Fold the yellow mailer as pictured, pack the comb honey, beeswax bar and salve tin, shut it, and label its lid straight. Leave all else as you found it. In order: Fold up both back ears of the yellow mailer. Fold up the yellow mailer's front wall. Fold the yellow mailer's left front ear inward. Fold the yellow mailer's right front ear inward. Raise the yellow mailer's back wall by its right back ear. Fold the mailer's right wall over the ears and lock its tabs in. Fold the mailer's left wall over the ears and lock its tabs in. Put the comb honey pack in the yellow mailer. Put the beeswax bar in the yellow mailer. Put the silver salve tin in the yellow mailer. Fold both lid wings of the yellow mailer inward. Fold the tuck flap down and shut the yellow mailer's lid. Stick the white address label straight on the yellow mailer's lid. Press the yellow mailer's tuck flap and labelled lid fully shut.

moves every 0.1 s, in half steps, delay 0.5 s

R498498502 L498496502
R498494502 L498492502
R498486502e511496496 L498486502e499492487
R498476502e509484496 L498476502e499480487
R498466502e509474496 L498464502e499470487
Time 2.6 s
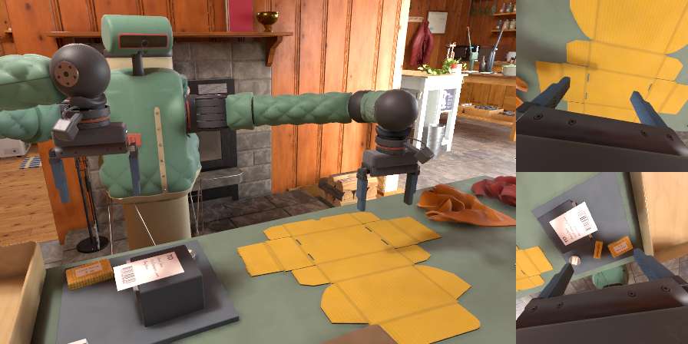C519 R426567401500600500403500474110e303530422 L569590438500600500403500474110e587552562

R498458502e511468496 L498456502e499462487
R498448502e511464496 L498448502e497460485
R498446502e511460496 L498444502e497460485
R498450502e511462496 L498448502e499460485
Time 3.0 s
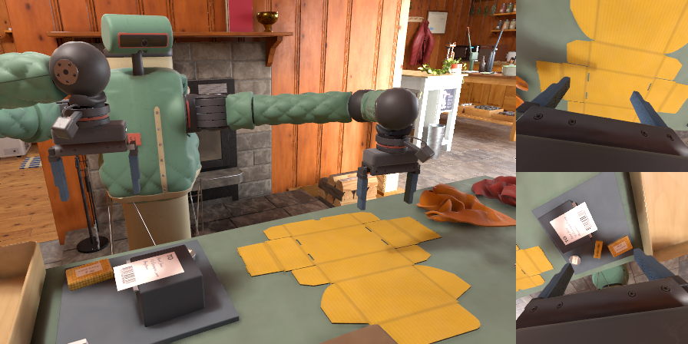C519 R426565401500600500403500474110e303529422 L569589438500600500403500474110e587551562

R498454502e511464496 L498452502e499458487
R498458502e511468496 L498458502e499462487
R498460502e511468496 L498458502e499464485
R497462503e511470496 L498460502e499466485
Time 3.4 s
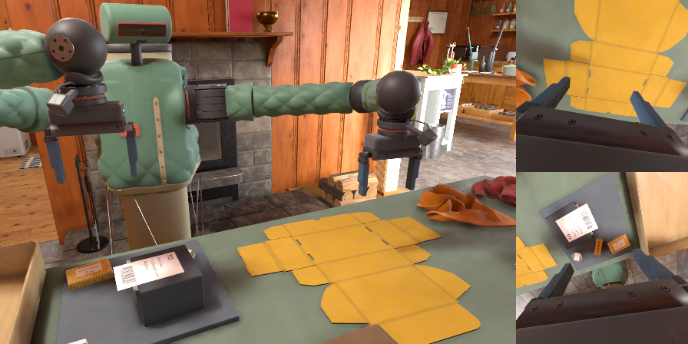C519 R426556401500600500403500474110e303522422 L569580438500600500403500474110e587543562

R497460503e511470496 L498458502e499466485
R498462502e511470496 L498462502e499466485
R498462502e511470494 L498462502e499466485
R498456502e511466494 L498454502e499460485
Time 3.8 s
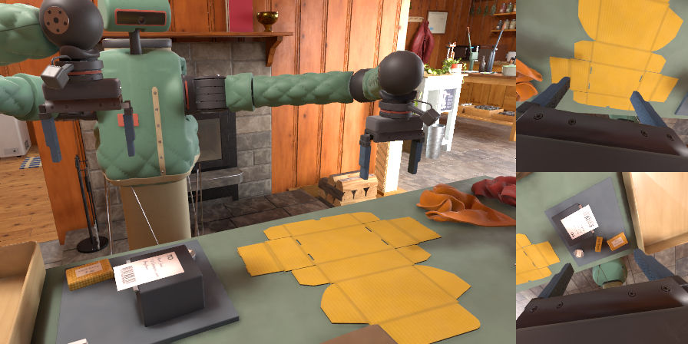C519 R426547401500600500403500474110e303512422 L569571438500600500403500474110e587534562

R498452502e511462496 L498450502e499456485
R496456501e511466496 L497456503e497462485
R496460501e511468496 L498458502e497466485
R498460502e511468494 L498458502e497464485
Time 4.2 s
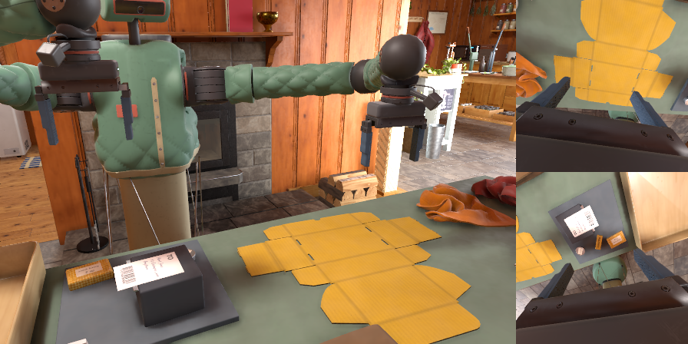C519 R426540401500600500403500474110e303505422 L569563438500600500403500474110e587527562

R497456503e511464494 L496454501e497460485
R497452503e511460494 L496450501e497456485
R498448502e511458496 L498448502e497454485
R498452502e513462497 L498452502e497458485
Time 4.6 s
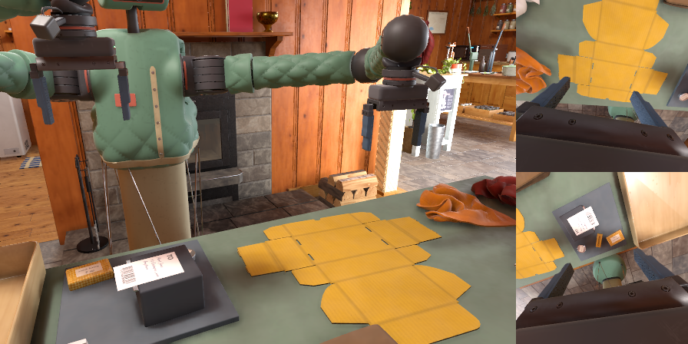C519 R426531401500600500403500474110e303496422 L569554438500600500403500474110e587518562

R498460502e513470495 L498460502e497464485
R498462502e511470494 L498460502e497464485
R498460502e511466494 L498458502e499460485
R496464501e510466494 L498462502e499460485
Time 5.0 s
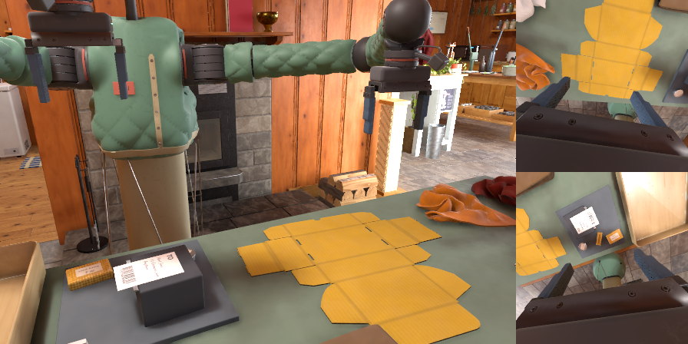C519 R426522401500600500403500474110e303487422 L569545438500600500403500474110e587509562

R495478503e511482494 L495476503e497474485
R498488502e511494496
Re513502497
hold
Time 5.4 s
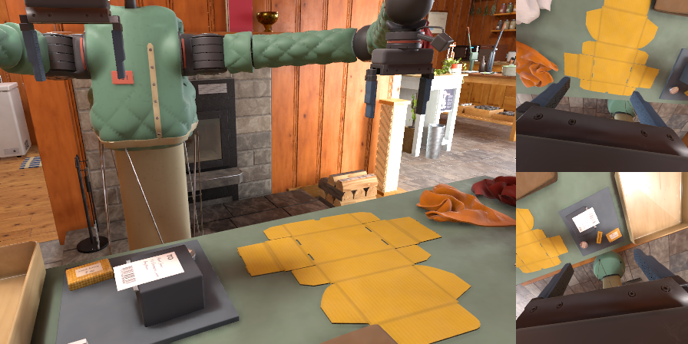C519 R426513401500600500403500474110e303479422 L569537438500600500403500474110e587501562

hold
hold
hold
R493496503 L496494501
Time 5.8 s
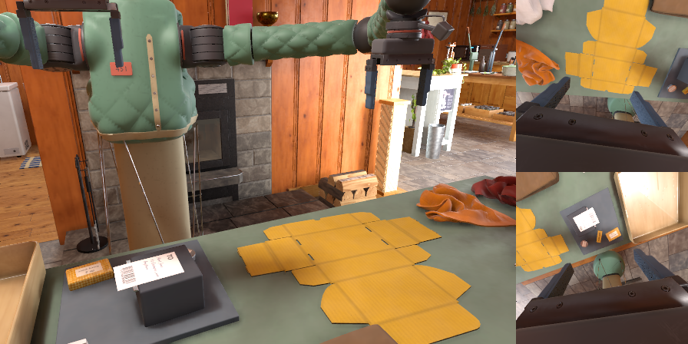C519 R426510401500600500403500474110e302473422 L569534438500600500403500474110e587495563

R492496500 L494494499 B500501501
R488496499 L491494496 B500502502
R486496499 L487496493 B499504502
R482498498500502500500 L484496490500502500500 B499505502
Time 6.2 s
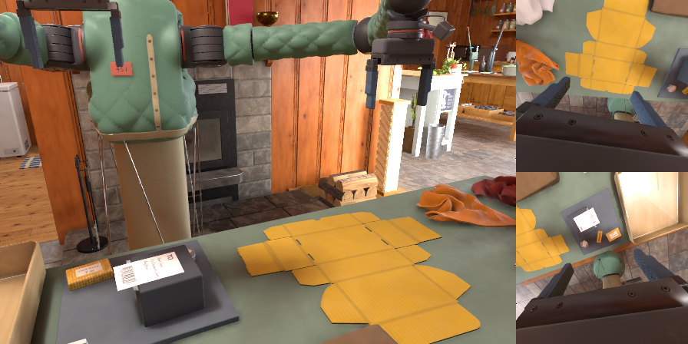C519 R426510401500600500403500474110e302473422 L569533438500600500403500474110e587495563

R478496497 L480496489 B499505503
R475496494 L476496487 B499506504
R471498492500502500500 L471496483500502500500 B499507505
R469498491 L471496483 B499508505
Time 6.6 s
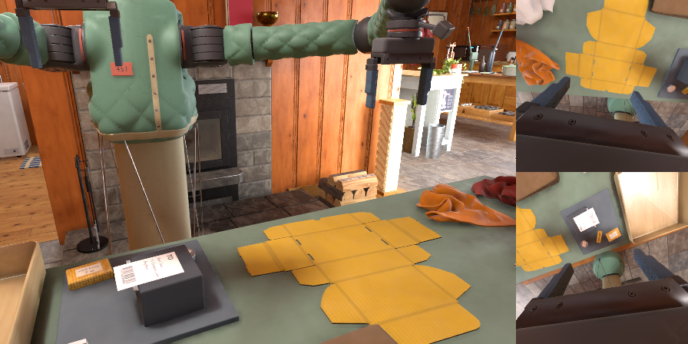C519 R426510401500600500403500474110e302473422 L569533438500600500403500474110e588495563

R465496492500502500500 L469496481500502500500 B499509506
R461496491500502500500 L466496478500504500500 B498511506
R459496491500504500500 L462496475 B498512507
R457496489 L460496475500502500500 B498512507
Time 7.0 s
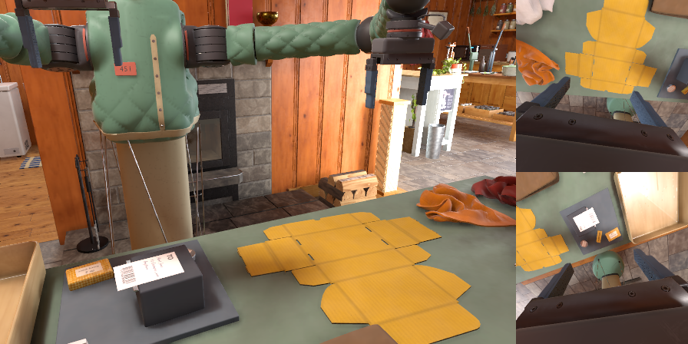C519 R426510401500600500403500474110e302473423 L569533437500600500403500474110e589494562

R454496488500504500500 L457496472498504500500e489490448 B498512508
R450498485 L455496470e489494448 B498513508
R448496486500504500500 L452494469500504500500e488498444 B498514509
R446496486 L450496467500504500500e486498442 B498515509
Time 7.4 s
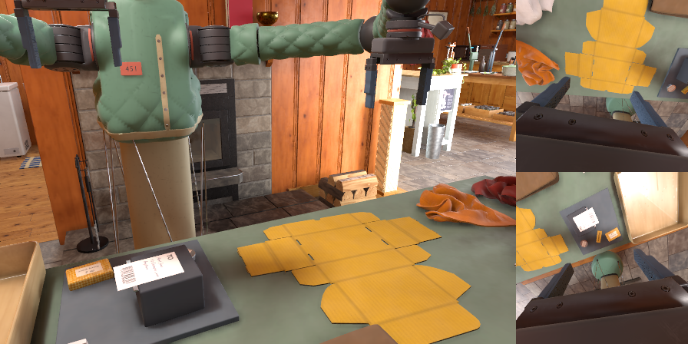C519 R426510401500600500403500474110e303475425 L569533437500600501403500475110e592494561

R448498486498504500500 L452498467500504500500 B498515510
R442498483 L448496464 B497516510
R442496485500504500500e464506513 L447494464500504500500 B497516510
R438496484500504500500 L445496463 B497517510
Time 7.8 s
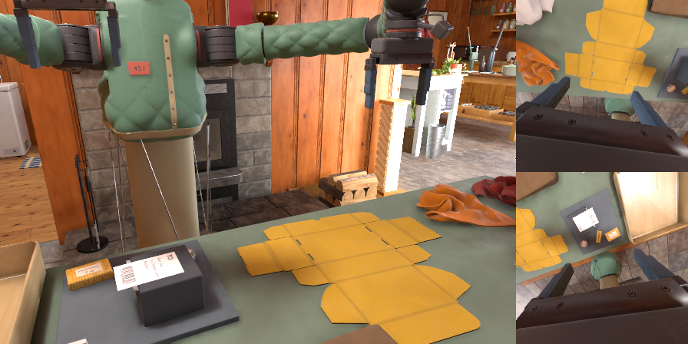C519 R425510400500600500403500474110e303476427 L568533437500600500403500474110e596493561

R438496484500504500500 L443496463500504500500 B498517510
R436500482500504500500 L441498460500504500500 B497517511
R439498480500504500500 L445496461498504500500 B497517511
R438496482500504500500 L443496461498504500500e477494436 B497517511
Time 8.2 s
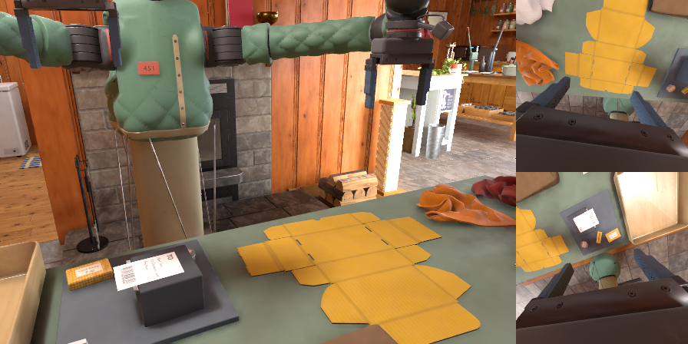C519 R425510400500600500403500474110e304478430 L568533437500600500403500474110e600492560

R438496484500506500500 L441494462500506500500 B498518510
R436496484e466506517 L443496463 B497518511
R434498482500504500500 L442496459500504500500 B497518511
R438496482500504500500 L445498461500504500500 B497517511
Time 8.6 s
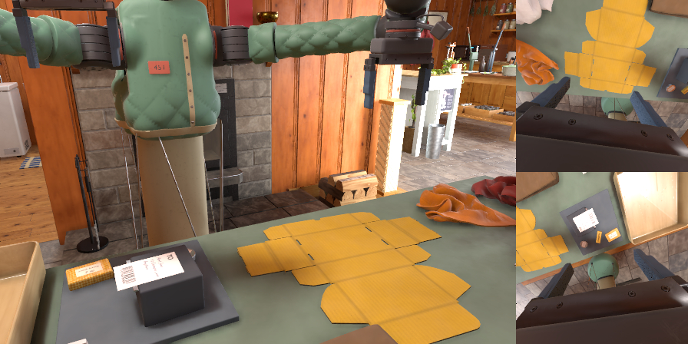C519 R425510400500600500403500474110e305479435 L568533437500600501403500474110e605491558

R440498483500504500500 L445496463498504500500 B498517511
R440498483500504500500 L443498461498504500500 B497518511
R442496485500504500500 L447498462500506500500e471498436 B497517510
R444496486500506502500 L450498467 B497516510
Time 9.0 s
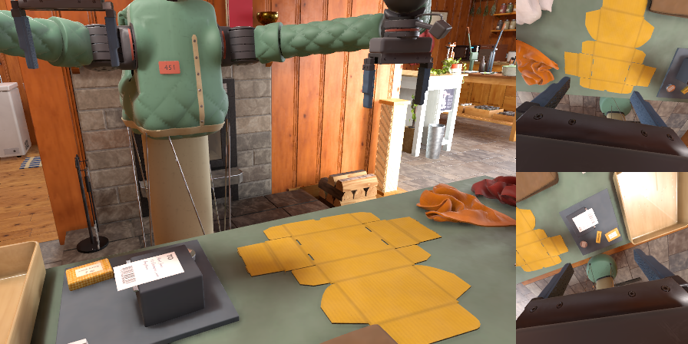C519 R425510400500600500403500474110e307481440 L568533437500600501403500474110e608490557

R442496485 L448494466500504500500 B498516510
R444498486500504500500 L448498466 B498516510
R448496485500504500500 L452498465498504500500 B498516510
R452496487500504500500e481502512 L458498468498504500500e471500446 B497515509
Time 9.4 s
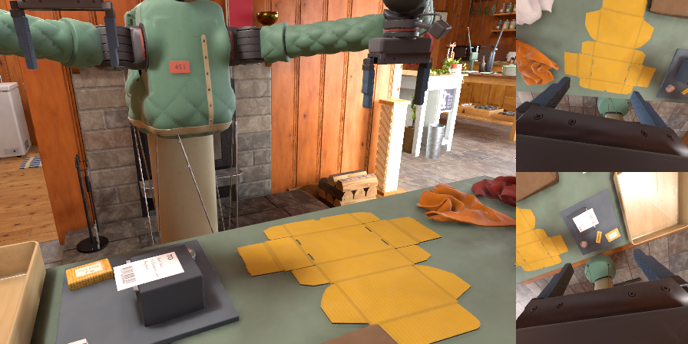C519 R425510400501600500403501474110e309483445 L567533437500600500403500474110e611490556

R453494490 L457496470500504502500e470496448 B497514509
R451494489498504500500 L457496474500504500500e470500448 B498514509
R457496489 L459496475 B498513508
R461496489500504502500 L463498473500504500500 B498512507
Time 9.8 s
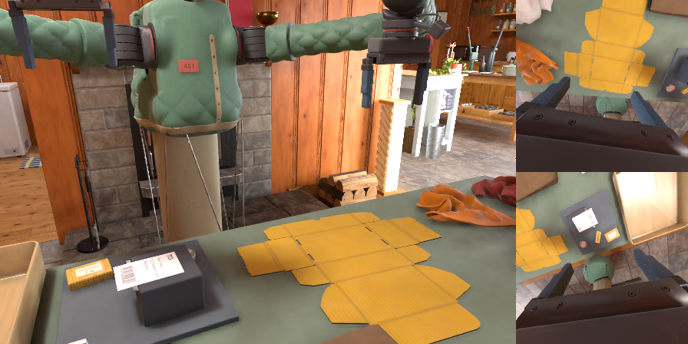C519 R424510400500600500403500475110e311485450 L567533437500600501403501474110e613489555

R463498490 L466498476 B498511507
R467498493500502500500 L470496479 B499510506
R467496493500502500500 L471496481498502500500 B499510506
R471496494500502500500 L473498484 B499509505
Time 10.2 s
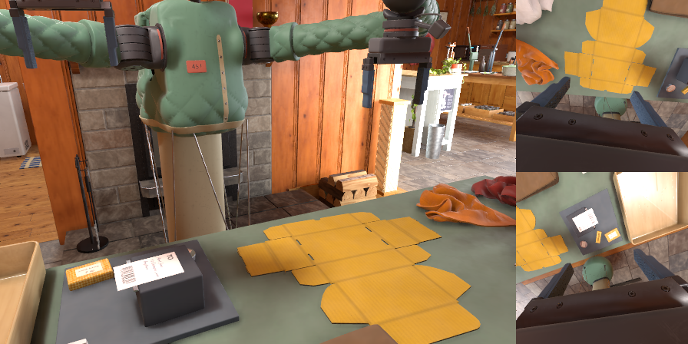C519 R424509400501600500403500474110e314486455 L567533437501600500403501474110e615488555

R477496495500502500500 L478498487500502502500 B499508505
R478496497 L480498487500502502500 B499507504
R482496498500502500500 L484496490 B499505504
R484496499 L485498493 B499504503
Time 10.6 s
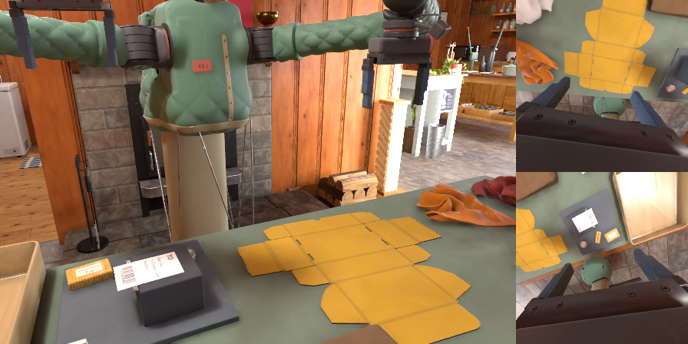C519 R424510400500600500403500474110e316487458 L567533437500600501403501474110e616488554

R488496499 L489496494e484496478 B499504502
R492496500 L493498496e485498476
L498496502500502500500 B500502501
hold
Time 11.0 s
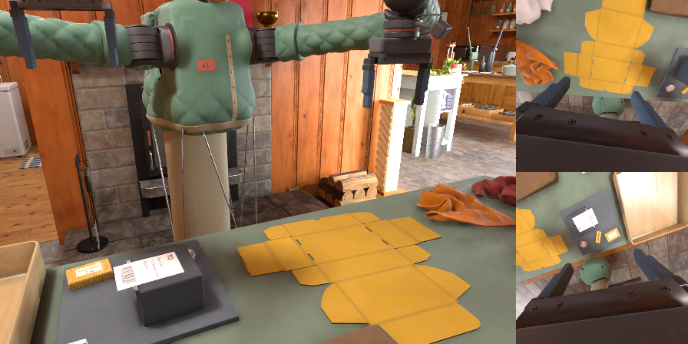C519 R424510400500600500403500474110e318488461 L567533437500600500403500474110e617488554

hold
hold
hold
R513510505 L511514506500500500496
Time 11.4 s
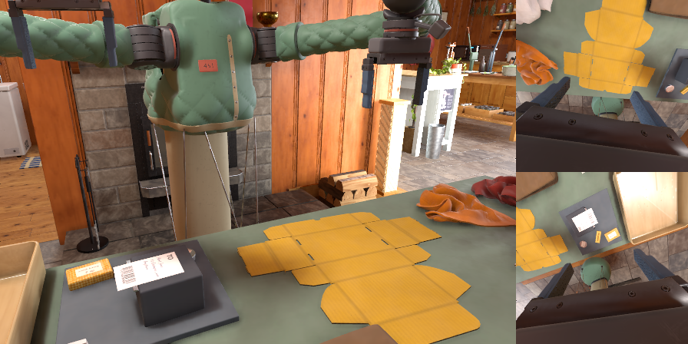C519 R424510400500600500403500474110e318488462 L567533437500600500403500474110e616487554

R531526509 L525536508
R555550510 L543564507500498500500
R571564512500498500493 L556584508
R577574511 L561592511498496500493e510546510
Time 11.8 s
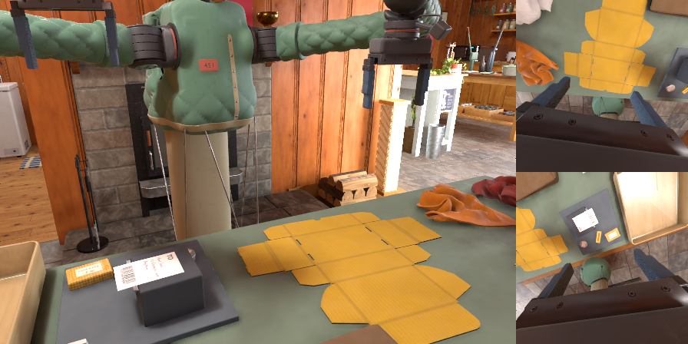C519 R425510400500600500403500474110e319488462 L567533437500600500403500475110e617487554

R577576513500498500493e555514463 L561596511498496500485e506546510
R573574512498498500500 L559590511e507548508
R575574512498498500495e539512474 L557592512500498500492e503554505
R575576512e565524463 L559592511e501554506
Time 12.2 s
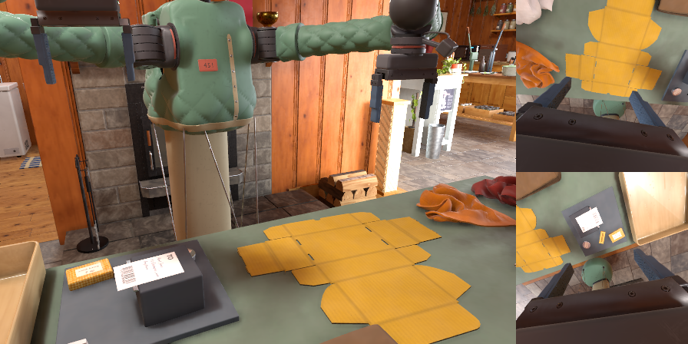C519 R432518401500600501403500474110e322489460 L573543438500600501403500474106e619492556

R579574513500498500495e572530461 L561594511500498500492e498554500
R579576511e574530463 L561592509498498500500e498550502
R575578512500498500495 L557596510498496500492e496554501
R575576512 L553596510e493552496
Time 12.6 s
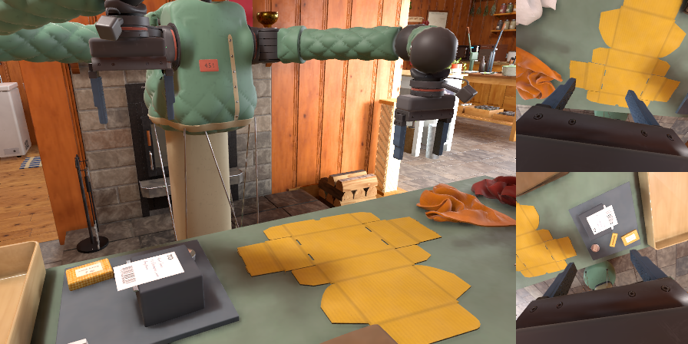C519 R448534402500600500404500473093e331492453 L586563439500600500404500472083e622500561

R575576512498498498496 L543592509498498500495
R573578512 L529592506
R573580512498498500495 L519588506
R573580512 L507574504e479544473
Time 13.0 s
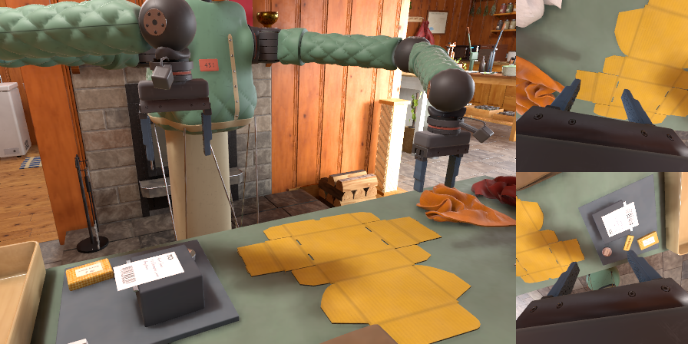C519 R464551404500600501404500472083e343496447 L598583441500600500404500471067e624510564

R572578510500500500495 L502552502
R569578511 L498526502
R567580513498498498496e583540485 L499508504500500500497
R559580509 L502496502500500500497
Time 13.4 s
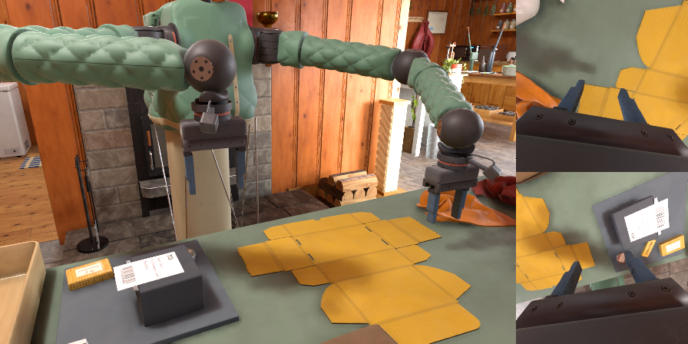C519 R480568406500600500404500470074e356502441 L606604442500600500405500469062e624519566

R549582509498498500496
R533586507 L500496502
R521586505
R508570502
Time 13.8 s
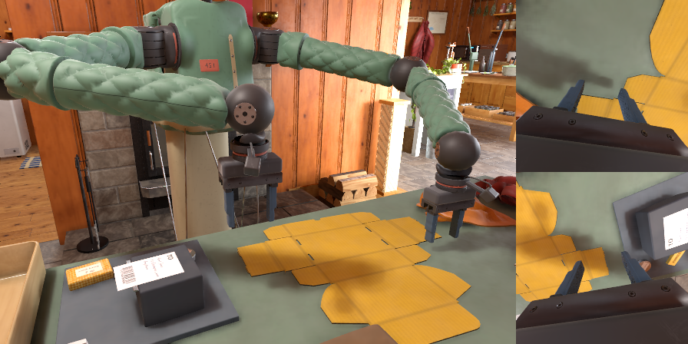C519 R495586408499600501405500470065e371510437 L607614442500600500405500469062e622525565

R500550502
R498524502
hold
R500498502
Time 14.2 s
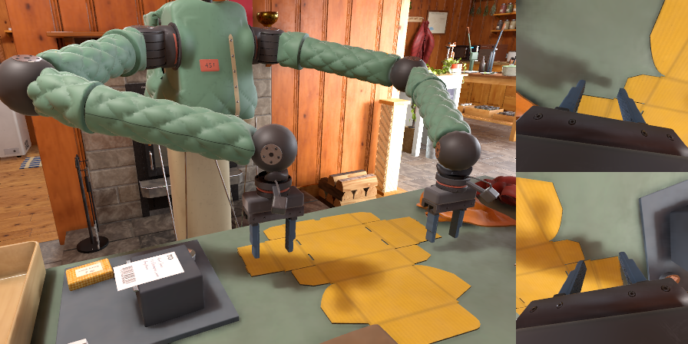C519 R504604409499600500405499469061e383518436 L607614442500600500405500469059e622525565

hold
hold
hold
R498494502
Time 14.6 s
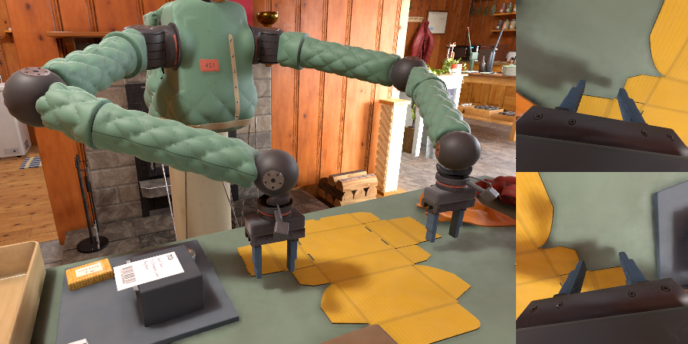C519 R505614409500600500405500469061e385524436 L607614442500600500405500469059e622525565

R497492503 L499494504
hold
R500496502
hold
hold
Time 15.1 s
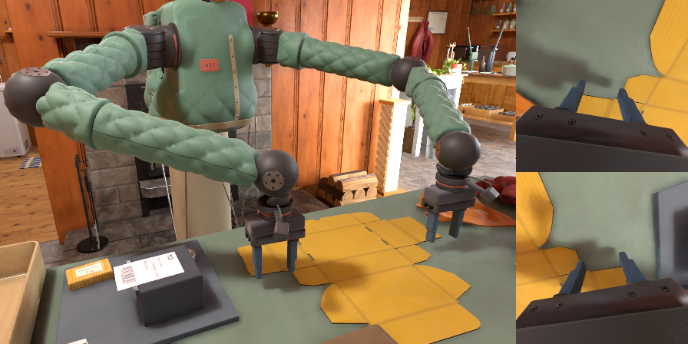C519 R505614409500600500405500469061e385524436 L607614442500600500405500469059e622525565

R502512502 L498512500
R502526500 L496524499
R502532500502500500500 L496530501500498498500
R504522501 L498522502
R502516502 L498516502
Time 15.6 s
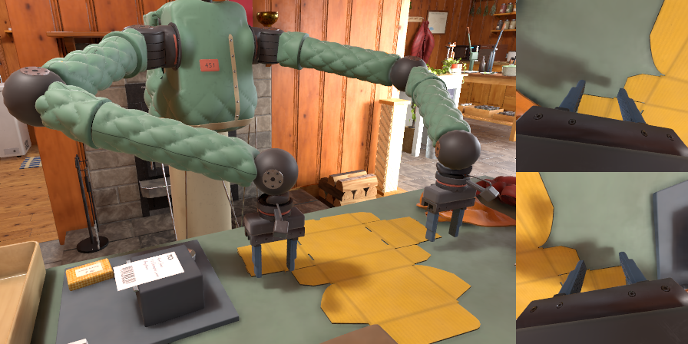C519 R505613409500600500405500469061e385524436 L607613442500600500405500469059e622525565

R500510502 L500508502
L500502502
hold
hold
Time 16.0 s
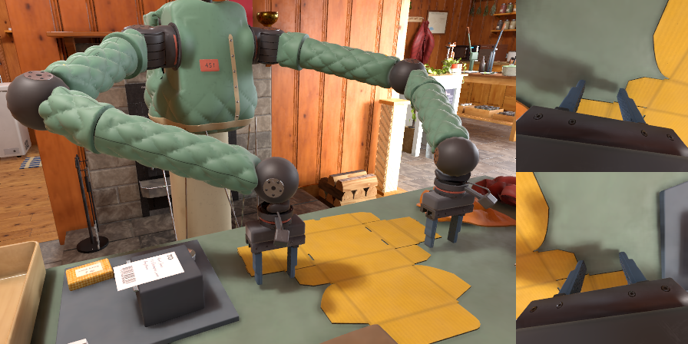C519 R505618409500600500405500469061e386526436 L607618442500600500405500469059e621527564

R503500505 L494500501
R509500506 L490498498
R515498507 L486498497
R513498507 L486498497
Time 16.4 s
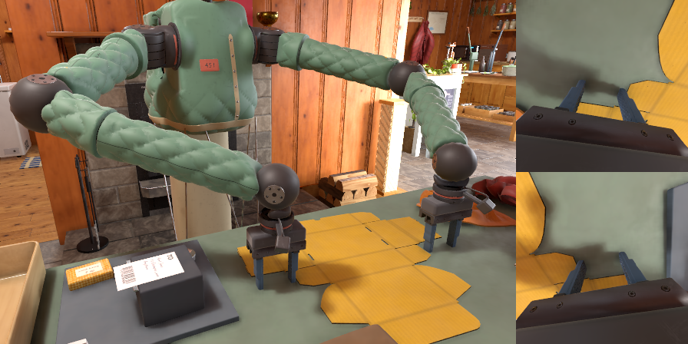C519 R506620409500600500405500469061e387527437 L607620442500600500405500468059e621529564

R507500504 L488498499
R505498503 L490496498500500500503
R507490506 L488488497
R507478506 L488478497e491496486
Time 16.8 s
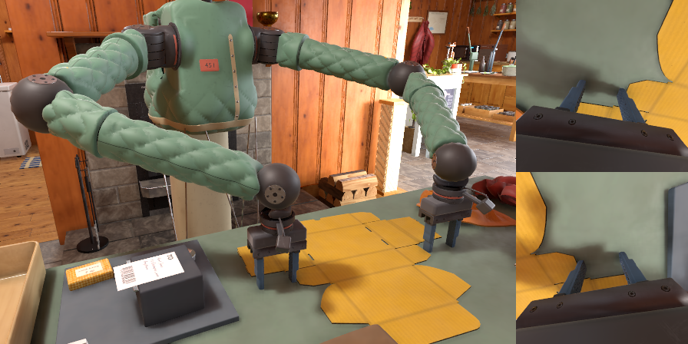C519 R506620409500600500405500469061e388528437 L606620442500600500405500468058e620529563

R513464507 L484464497e492490482
R518456510 L477456495e491488484
R531448515 L463448492
R545446518e544484495 L450450487
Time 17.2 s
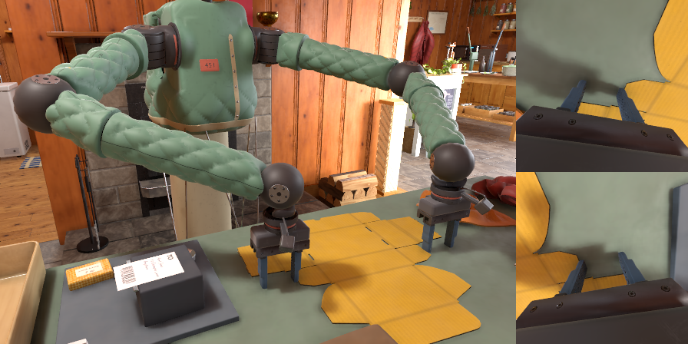C519 R507620409499600500405499469059e389528437 L605620441501600500405501468057e620529563

R558458523 L436462482499502504500
R566478525 L431480479
R568498525 L431500479
R568514525 L433506477e467512454
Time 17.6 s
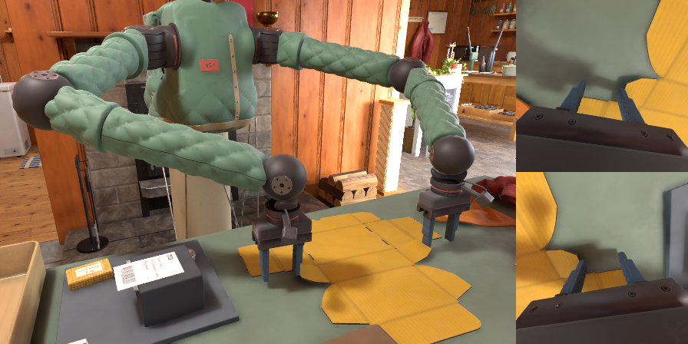C519 R509615409499600500405499469058e389525436 L604614441502600501405502468057e621525563

R559534521 L439522480
R551544519 L446534484
R537540516 L459538489
R524534513 L472534496
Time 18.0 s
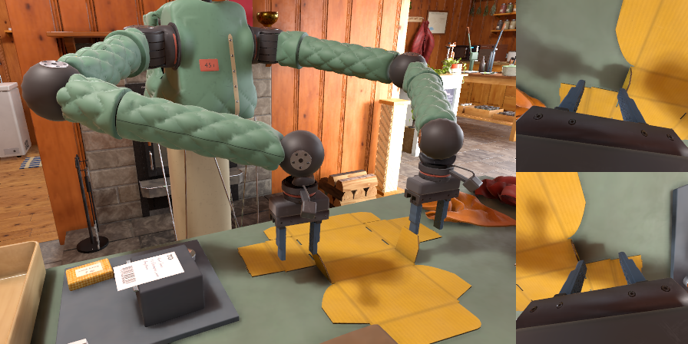C519 R519605413500600500405500469060e397521435 L593606438500600500405500468060e619522559

R511520506 L486520499
R503506505 L496506501
hold
hold
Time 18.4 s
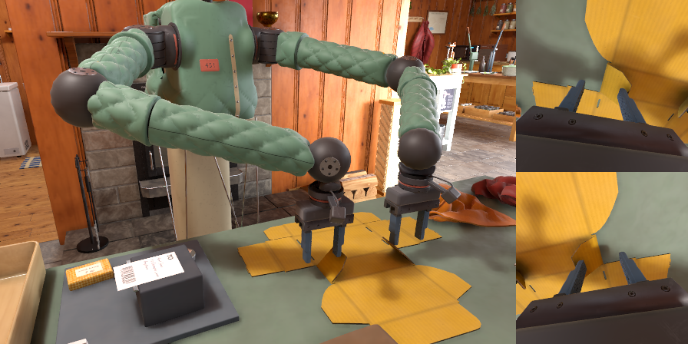C519 R532611417500600501405500469061e410525436 L581611433500600500405500469060e614525552

L500498502
hold
hold
hold
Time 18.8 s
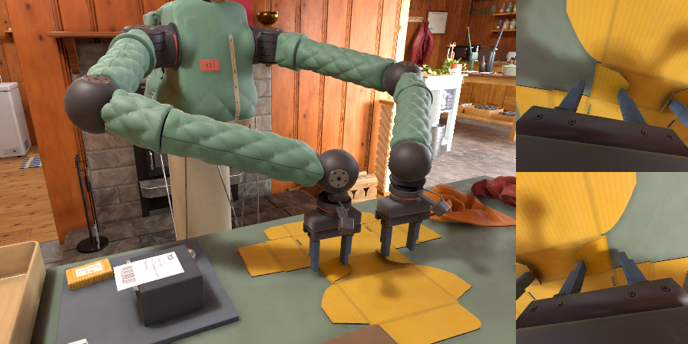C519 R535616418500600501405500469061e414528437 L577616432500600500405500469060e612528551

hold
hold
hold
hold
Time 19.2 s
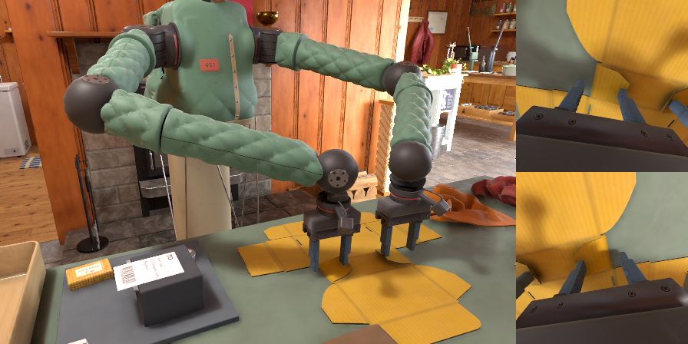C519 R535616418500600501405500469061e413528437 L577616432500600500405500469060e612528551

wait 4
R498494502 L500494502
R494480499 L505478503
R488460497 L513458507
R480438496 L518432510e506472499
R478424499500500500507 L517420514500504500500e511464506
R487432522 L507428526500514500500
R503450550500500500517 L491448539500526500495
R520482576 L476474544500534500500
R531508585 L470490545500536500494
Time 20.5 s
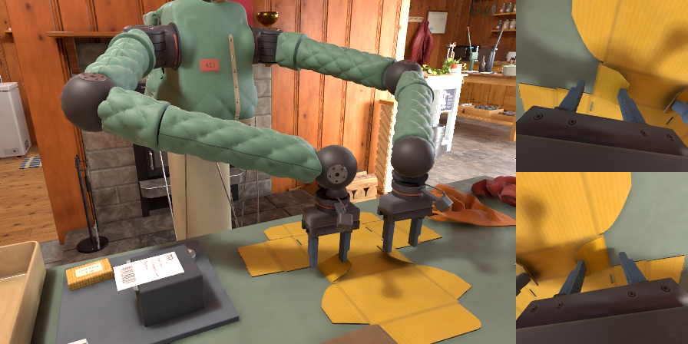C519 R534613418500600501405500469061e412526436 L579613433500600500405500469060e613526552

R526542569 L466500544502536500500
R515564542 L466500544502538500495e503500505
R504564519 L463500545500538500500
R501546506500500500503 L462500545500538500495
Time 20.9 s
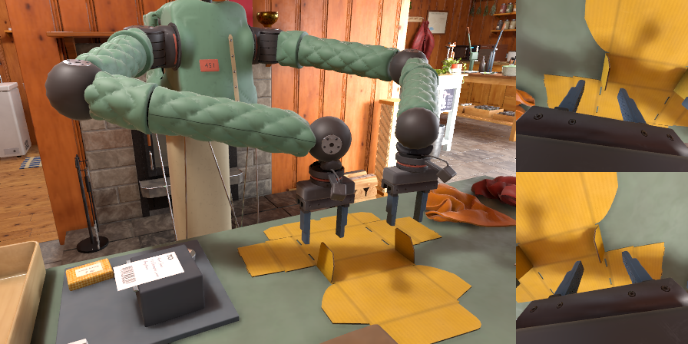C519 R532600422500600500405500469078e408520435 L580599438500600500402500478056e618519557

R498522502 L463506545500536500500
R498508502 L463510545500536500495
L466514544500536500500
L466518544502536500495e500510502
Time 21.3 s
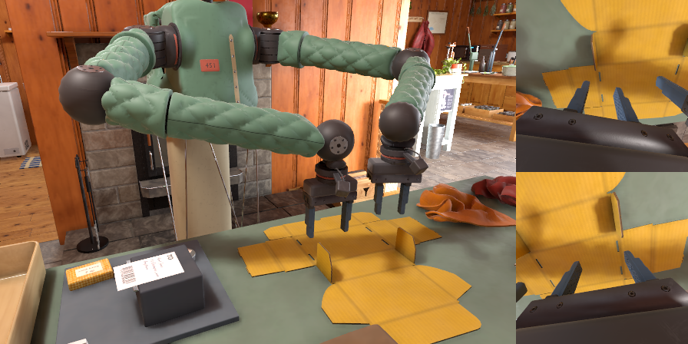C519 R537607435500600500405500469078e413524436 L574598447500600500400500505045e621518562

L464520543502536500500
L463518545500538500495
L463520545500538500500
L463518545500538500494
